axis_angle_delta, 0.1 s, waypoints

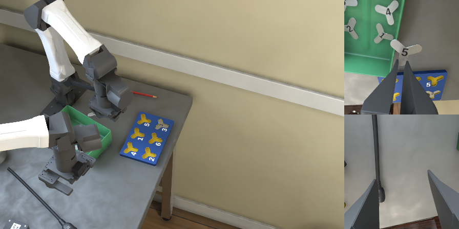R 273 3 928, -1 -3 -100, -1 100 -3, 75. L 238 254 911, 5 2 -100, 6 100 2, 11. Camera 937 -555 2262, -30 54 -79, 86 51 3

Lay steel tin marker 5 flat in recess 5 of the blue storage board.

left position: 3.2 2.7 -0.5; rotation: 0.00 -0.20 0.98 5.6; gripper: 0.1
